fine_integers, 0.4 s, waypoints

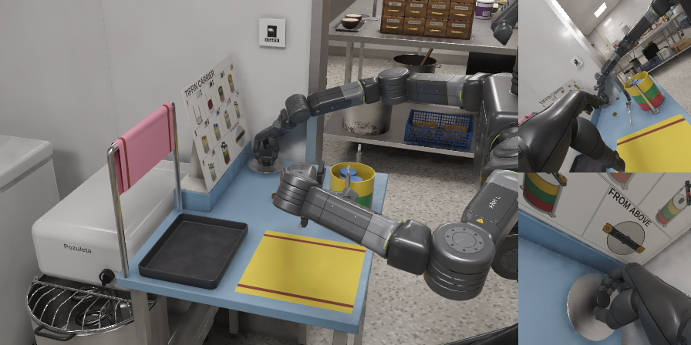R 695 -283 848, 0 0 -100, 97 -25 0, 23, tips 15 26 124, 23 65 125, 6 65 125, -10 40 58, -21 40 53. L 449 249 1029, 9 -49 -86, -15 85 -50, 96, tips 15 12 123, 21 -106 124, 4 -106 125, -13 -107 122, -28 -104 102. Base. Camera 234 1314 1642, 26 -85 -45, -96 -29 0
69474,-28335,84767,-24858,-19198,71,2347,1505,2615,12420,2345,6474,12492,563,6450,12495,-958,4028,5820,-2127,4005,5274,44921,24869,102869,-2626,29774,-8011,9600,1502,1199,12308,2111,-10565,12424,402,-10619,12530,-1255,-10690,12154,-2815,-10436,10223,0,0,0

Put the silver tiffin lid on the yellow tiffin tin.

69133,-27703,88226,-24864,-19201,49,883,1608,3780,12124,2260,5877,12316,551,5876,12293,-1011,4115,5702,-2132,4125,5153,44903,24861,102885,-2624,29769,-8015,9600,1500,1199,12308,2112,-10565,12424,402,-10619,12530,-1257,-10690,12154,-2816,-10436,10223,-3,-2,1
